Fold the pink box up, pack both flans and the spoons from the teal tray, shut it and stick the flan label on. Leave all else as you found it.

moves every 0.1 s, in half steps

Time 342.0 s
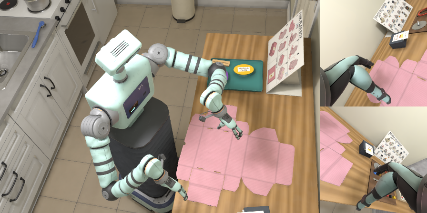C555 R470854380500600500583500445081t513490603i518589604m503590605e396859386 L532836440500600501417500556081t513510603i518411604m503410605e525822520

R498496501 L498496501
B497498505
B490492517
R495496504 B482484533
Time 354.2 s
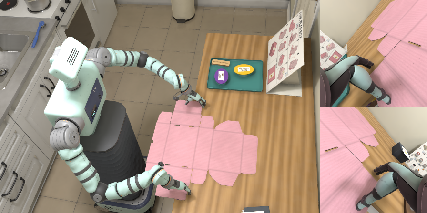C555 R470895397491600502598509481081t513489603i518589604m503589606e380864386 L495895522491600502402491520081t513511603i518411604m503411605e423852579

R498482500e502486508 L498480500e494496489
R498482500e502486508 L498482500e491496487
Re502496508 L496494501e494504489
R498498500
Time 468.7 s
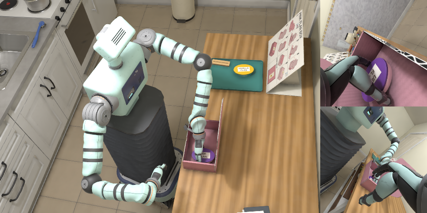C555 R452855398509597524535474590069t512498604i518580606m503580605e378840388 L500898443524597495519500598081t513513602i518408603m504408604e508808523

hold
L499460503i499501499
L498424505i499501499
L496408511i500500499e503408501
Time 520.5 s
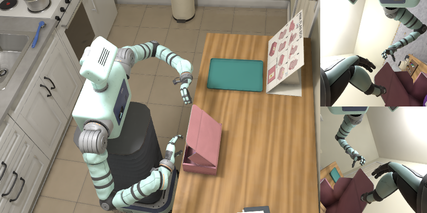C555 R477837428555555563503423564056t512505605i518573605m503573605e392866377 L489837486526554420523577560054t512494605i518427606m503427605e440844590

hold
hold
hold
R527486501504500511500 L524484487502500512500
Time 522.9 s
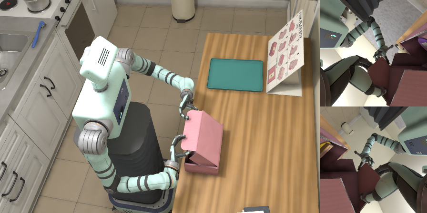C555 R484851436585490551448485584056t515505604i518574605m504573605e391876401 L492851475558491419581516557055t514495604i517427604m503427605e432865572

R500518500487500456500t492502499 L502518500493500452500
R502516498487500456500 L504516499493500452500t494499500
R506516499489500455500t492501500 L506516499493500454500
R508514498489502455500t492501500 L508516498491498455500t494500500
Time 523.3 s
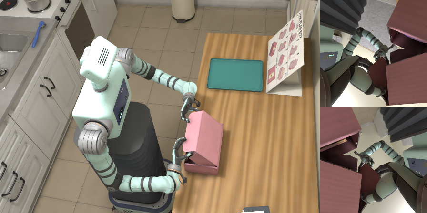C555 R485855436578466553447509584056t513505604i518574605m504573605e393876404 L493855475551467421582491556055t513495605i518426605m503427605e431868567

R508512498490502457500 L508514498492498457500i502501500
R504506499493502473500 L504506499497498472500
Ri501498501
hold
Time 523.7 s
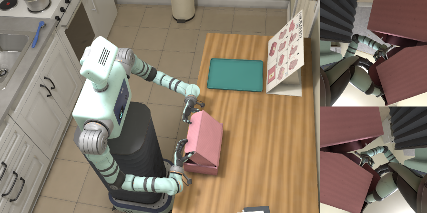C555 R486856436572456554450520584056t512506605i518574605m504573605e395877406 L494856475545457422580480557055t512495605i518427605m503427605e432868564

hold
R495492497504500520500 L496492503504500520500i501501500
R495486495508502541500t497500500i501498500 L497486507508498539500
R492482491507502548500t499500500 L496482511511498545500
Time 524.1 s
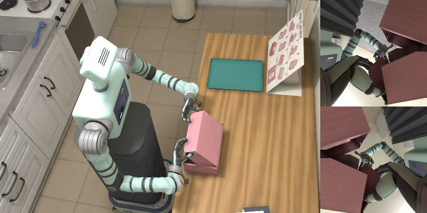C555 R486855435580469552447506585055t511506605i518575606m504573605e393876404 L494855476553469421582494557055t511495605i519426605m503427605e432868566

R489480488505502548500 L494482513515498546500t499501499i500501500e497488529
R491480485501502547500t500499500i500500499 L495480517519498545500t500500499
R492480481497500545500t501504500i499498500m500498500 L498478521522500543500i499502500
R492478477495500548500t501509499i499495500m500496499 L502478522524500540500t501499500
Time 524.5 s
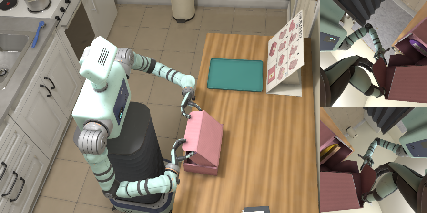C555 R485852432586500551449487585053t512508605i518574605m504572605e391874394 L494852480559501419580513558055t511494604i518427605m503427605e433863575

R493476475493498548500 L505476524524502542500t502500501
R495474476490496545500t500504500m500499500 L504472522526504538500
R499470482485494540500t500493501i501502500m500503501 L503470516528506531500
R504466487474488534500i501504500 L506466509537512521500
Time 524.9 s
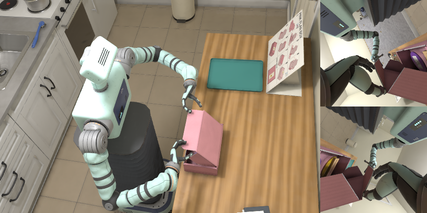C555 R484848427579533552452480585048t513510605i518571605m504572605e396865376 L495848484552533421578521559055t513495605i517428605m503427605e443849585

R508464490463484528500t500495500i501502500m500501500 L509464504545516512500i500499500
R511468494461486528500t500496500i500502500m500502500 L513468502547514511500
R507472497465492529500m500501500 L514472499545508514500
R498480502476500533500t500498500 L517480491540496517500
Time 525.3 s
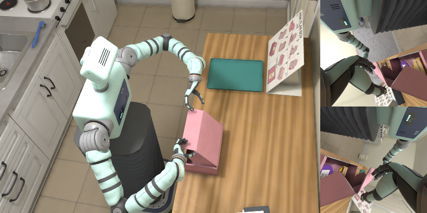C555 R486843426564563545448492585056t512505605i518574606m504573605e411846360 L499843484541563434581508559055t513495605i518427605m503427605e460829586

R490488510487508539500 L520488478535484522500
R481492518494514542500 L521492463530476527500
R474492525498520545500 L526492454526470530500
R471492530500526545500 L527494450526466530500
